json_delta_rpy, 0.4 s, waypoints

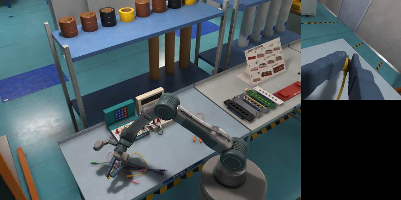R 419 528 95, -44 80 -40, 83 53 16, 10. Base. Camera -483 817 1347, 65 -42 -63, -57 -82 -3

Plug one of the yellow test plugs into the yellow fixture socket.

{"arm": {"position": {"x": 6.3, "y": -72.3, "z": 123.3}, "rotation": {"roll": -8.5, "pitch": -6.0, "yaw": 13.0}, "grip": 0.00}, "base": {"forward": -0.1, "left": 0.1, "turn_left": 0.0}}
